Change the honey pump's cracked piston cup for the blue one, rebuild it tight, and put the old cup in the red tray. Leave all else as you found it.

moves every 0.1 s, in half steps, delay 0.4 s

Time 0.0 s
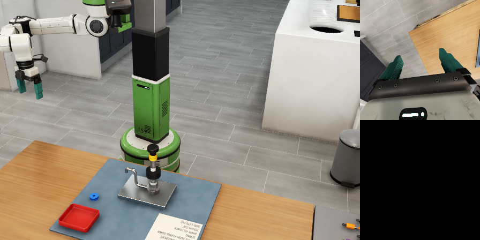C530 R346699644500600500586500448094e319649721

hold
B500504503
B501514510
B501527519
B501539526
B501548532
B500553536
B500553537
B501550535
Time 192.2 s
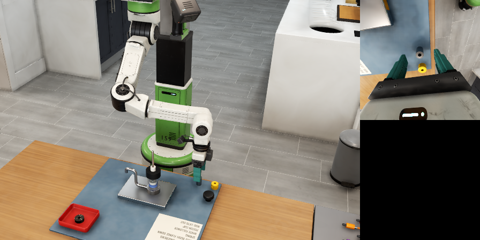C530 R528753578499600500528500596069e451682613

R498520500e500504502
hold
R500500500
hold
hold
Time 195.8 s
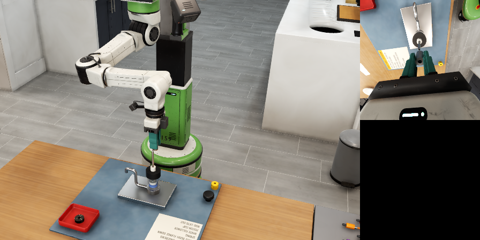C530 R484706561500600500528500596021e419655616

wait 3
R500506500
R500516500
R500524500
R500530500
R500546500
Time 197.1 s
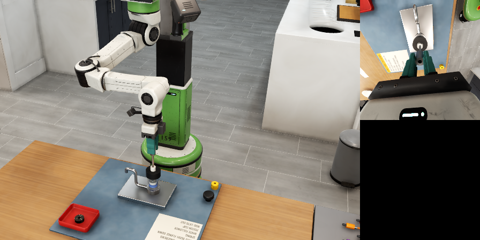C530 R482716561500600500528500596021e418662618

R500510500
hold
hold
R500502500500500500531
hold
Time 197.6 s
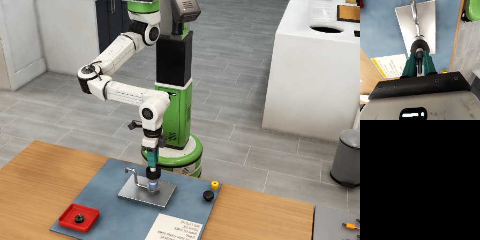C530 R483727561500600500529500596021e419667619

hold
hold
hold
hold
hold
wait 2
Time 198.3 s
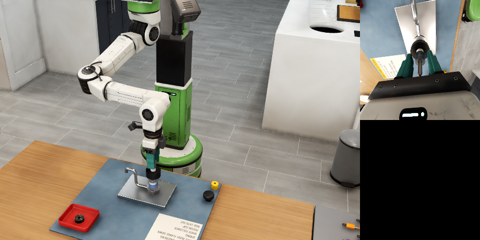C530 R483727561500600500529500596042e419667619

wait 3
R514496496
R535492492
R563496490
R586512496
R599530506e569514471
R599546520e568522478
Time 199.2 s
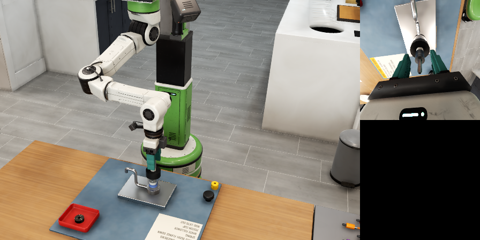C530 R485727560500600500529500596052e420667618

R596554527e567530486
R596556529e569532490
R596556529
R594556527
R594556527
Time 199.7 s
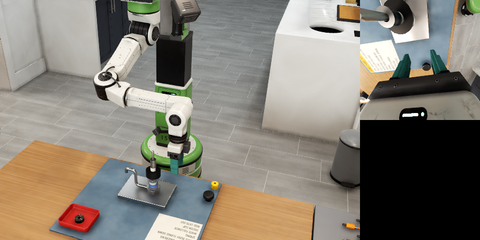C530 R508734562500600500529500596052e436669611

R594556527
R582550524e575520503
R563536519e559510503
R540522511
hold
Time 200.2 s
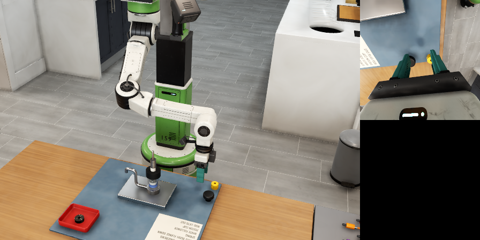C530 R535750570500600500529500596052e460680610

hold
hold
hold
hold
hold
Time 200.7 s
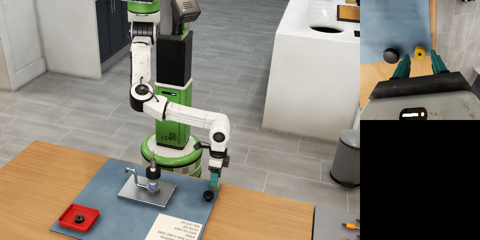C530 R545756573500600500529500596052e469681611

hold
R500516500500500500490
R500532502
R500540502
R500534500
R500520500
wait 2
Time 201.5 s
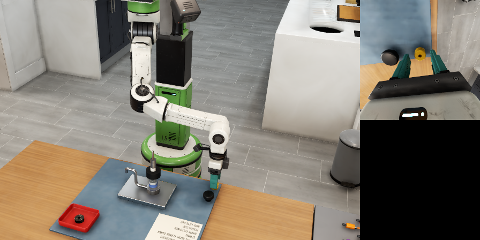C530 R545759573500600500529500596052e470683611

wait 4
R500498500500500500460
R500498500500500500460
R500500500500500500460
hold
hold
hold
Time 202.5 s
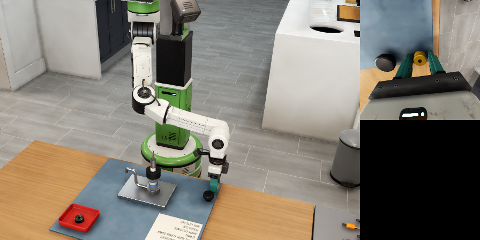C530 R545764573500600500529500596042e471685613

hold
hold
R500498502500500500463
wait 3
R500488500
R498468498
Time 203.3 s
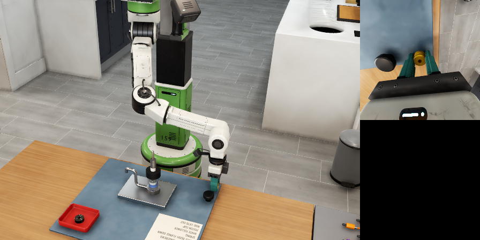C530 R545764573500600500529500596029e471685613

R483444494e472474485
R460428489e450466484
R442424485e434466488
R429426482e429468493
R423430481e429468495
R423428477e431464496
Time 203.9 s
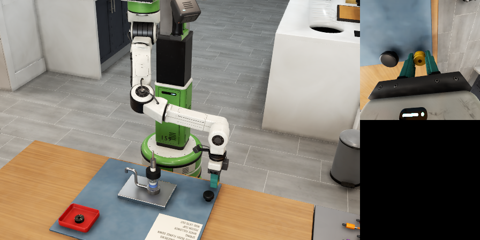C530 R543758572500600500529500596029e468682611

R423430479e434464500
R423430479e436464504
R423430479e436464508
R423430481e442462507
R423430479e445460509
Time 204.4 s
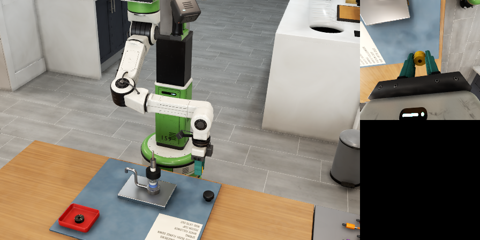C530 R525738567500600500529500596029e450674609

R423430479
R420436486
R415448494
R420466504
R436482508
